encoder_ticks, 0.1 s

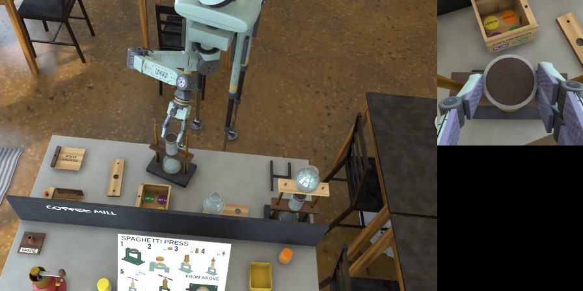R joints 56 104 -63 117 -97 95 67, 739 24 271, 55 -5 -83, -9 -100 0, 54. Torso joints 618. Base. Camera 1743 442 1730, -57 -12 -81, -32 95 8
2681,3228,1333,3374,947,3129,2808,54,618,0,0,2048

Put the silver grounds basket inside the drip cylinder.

2681,3226,1333,3372,951,3130,2807,68,617,0,0,2048
